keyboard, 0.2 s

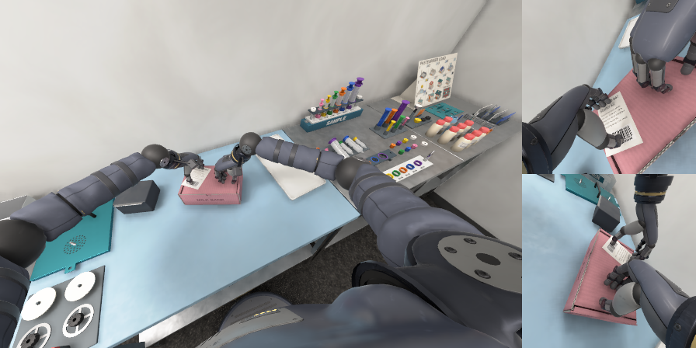R -134 555 437, 2 100 0, -98 2 20, 25, tips 15 27 124, 21 67 125, 3 67 125, -12 67 122, -28 69 109. L -271 552 472, 0 100 0, -25 0 -97, 68, tips 15 -5 124, 21 -88 126, 4 -88 125, -12 -90 122, -27 -89 109. Base. Head -19 50. Camera 1508, 0 76 65, 100 0 0

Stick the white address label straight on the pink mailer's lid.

L> a2 w1 q3
